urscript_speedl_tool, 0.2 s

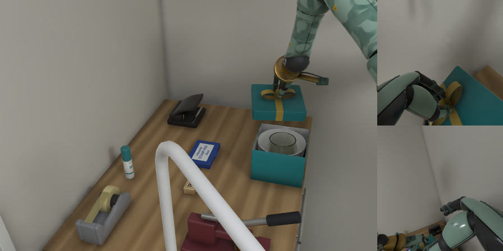R 455 238 919, -79 46 -41, -52 -14 84, 81, tips 13 -10 103, 18 89 104, 3 90 105. L 223 483 916, -11 96 24, -9 24 -97, 12, tips 13 -26 105, 18 -50 106, 3 -51 105. Camera 1484, -3 53 84, 100 5 0

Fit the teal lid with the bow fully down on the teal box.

speedl(in_tool([0.001, -0.001, 0.001, 0.00, 0.00, 0.00]), a=5) # right
rq_move(0) # right
set_thumb([0.000, 0.000, 0.000]) # right
set_index([0.000, 0.000, 0.000]) # right
set_middle([0.000, 0.000, 0.000]) # right
speedl(in_tool([0.009, 0.229, -0.050, 0.17, 0.05, 0.42]), a=5) # left
rq_move(255) # left
set_thumb([0.000, 0.000, 0.000]) # left
set_index([0.000, 0.000, 0.000]) # left
set_middle([0.000, 0.000, 0.000]) # left
